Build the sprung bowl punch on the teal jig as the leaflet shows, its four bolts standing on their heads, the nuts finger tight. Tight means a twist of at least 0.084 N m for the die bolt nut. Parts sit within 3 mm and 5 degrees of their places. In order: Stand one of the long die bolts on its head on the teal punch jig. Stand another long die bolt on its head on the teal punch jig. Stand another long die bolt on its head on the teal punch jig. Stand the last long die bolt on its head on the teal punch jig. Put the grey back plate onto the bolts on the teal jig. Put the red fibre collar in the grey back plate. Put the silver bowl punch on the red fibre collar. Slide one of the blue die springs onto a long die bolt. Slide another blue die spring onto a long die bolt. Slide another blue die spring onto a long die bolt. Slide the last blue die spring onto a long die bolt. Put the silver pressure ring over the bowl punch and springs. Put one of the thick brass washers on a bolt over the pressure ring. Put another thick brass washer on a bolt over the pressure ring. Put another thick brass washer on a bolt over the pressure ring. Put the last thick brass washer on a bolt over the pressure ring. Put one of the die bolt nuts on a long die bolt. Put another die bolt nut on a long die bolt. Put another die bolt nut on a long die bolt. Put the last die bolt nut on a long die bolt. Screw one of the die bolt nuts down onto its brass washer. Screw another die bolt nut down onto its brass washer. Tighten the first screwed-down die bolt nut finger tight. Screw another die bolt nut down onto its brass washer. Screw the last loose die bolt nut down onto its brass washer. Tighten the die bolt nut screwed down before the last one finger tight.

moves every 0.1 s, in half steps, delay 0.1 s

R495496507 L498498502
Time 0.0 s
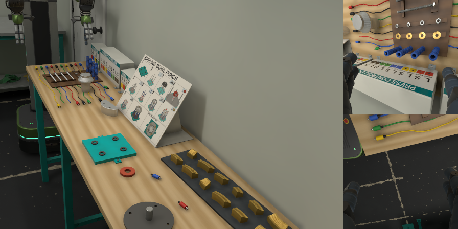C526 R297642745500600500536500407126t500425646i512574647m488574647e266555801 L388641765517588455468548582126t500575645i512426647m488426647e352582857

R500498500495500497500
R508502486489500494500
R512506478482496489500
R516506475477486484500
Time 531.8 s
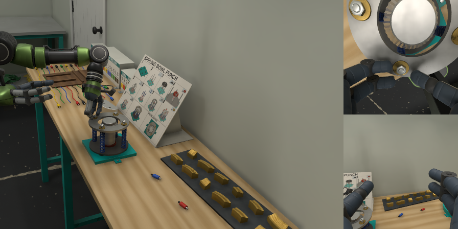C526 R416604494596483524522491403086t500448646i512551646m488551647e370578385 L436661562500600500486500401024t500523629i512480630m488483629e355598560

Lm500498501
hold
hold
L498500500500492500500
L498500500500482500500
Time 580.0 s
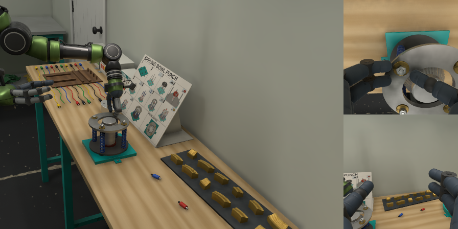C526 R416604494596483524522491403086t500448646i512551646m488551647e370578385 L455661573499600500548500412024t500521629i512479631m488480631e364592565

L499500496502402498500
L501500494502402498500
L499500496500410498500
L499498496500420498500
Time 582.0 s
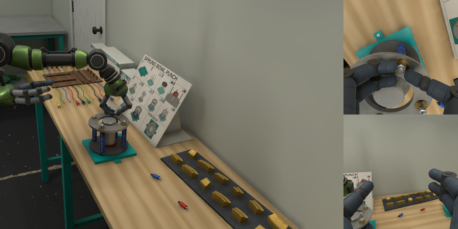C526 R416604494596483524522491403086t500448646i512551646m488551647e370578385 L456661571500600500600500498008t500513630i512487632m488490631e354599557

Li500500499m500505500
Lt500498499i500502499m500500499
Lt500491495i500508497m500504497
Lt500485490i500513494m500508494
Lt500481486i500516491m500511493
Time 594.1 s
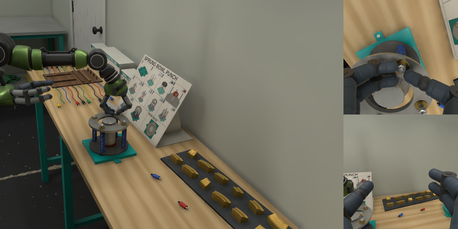C526 R416604494596483524522491403086t500448646i512551646m488551647e370578385 L456661571500600501600500498005t500512630i512488632m488491631e354599557

Lt500496498i500504498m500502499
hold
hold
hold
Li500505498
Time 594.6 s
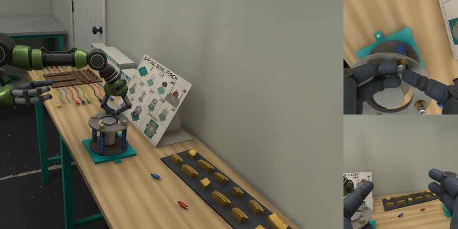C526 R416604494596483524522491403086t500448646i512551646m488551647e369578385 L456661571500600501600500498002t500509628i512488631m488494630e354599557

hold
Lt500498499
hold
L496500501498518500500
L494500501498550500500t500497498m500501499
L492502503498580500500
L492502503500596500500t500496498i500506497m500502499
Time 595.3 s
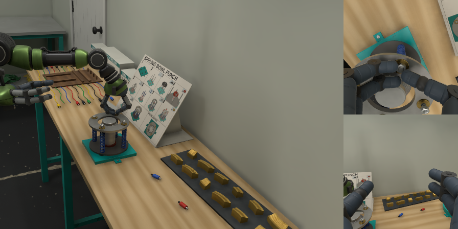C526 R416604494596483524522491403086t500448646i512551646m488551647e369578385 L456661571499600500598501482002t500510628i512488631m488494629e354598559

L494500503500584498500
L494500503498554498500t500494497i500507496m500502499
Li500508496
Lt500494497
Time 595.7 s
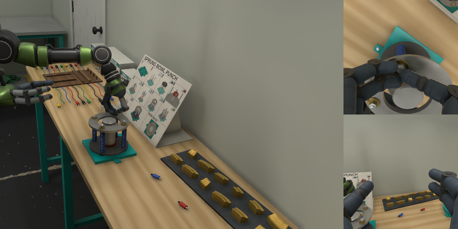C526 R416604494596483524522491403086t500448646i512551646m488551647e370578385 L456661572500600500582500442000t500509628i512488631m488496628e357596561

Li500509496m500502499
Lt500493496
Lt500495497i500507496
Lt500498499i500502499m500499500
Lt500501500i500499500m500498500
Lt500502500i500498500m500497501
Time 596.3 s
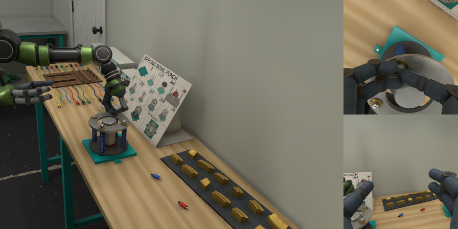C526 R416604494596483524522491403086t500448646i512551646m488551647e370578385 L456661572500600500581500441000t500509628i512488631m488497628e358596561

Lt500504500i500496500m500496501
L498500500t500505500i500495500m500495500
Lt500511501i500492499m500487501
Lt500512501i500495499m500488501
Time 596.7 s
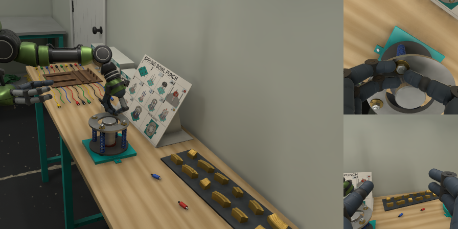C526 R416604494596483524522491403086t500448646i512551646m488551647e370578385 L455661572500600500581500442012t500515628i512483631m488490628e358596561

Lt500506501m500490502
hold
hold
hold
R499498504503502508500t500508500i500491500m500492500 L496478501502500500500
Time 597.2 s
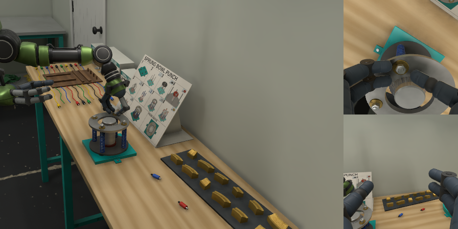C526 R416604494596483524522491403086t500448646i512551646m488551647e370578385 L456661572500600500581500442024t500522629i512480631m488481630e358596561

R501498508509506515500t500512500i500488500m500488500 L493458505
R504498511515512526500t500512500i500488500m500488500 L480452528
R505496515520516535500t500512500i500488500m500488500 L465462555
R510496521528520544500t500512500i500488500m500488500 L453478579500502500500
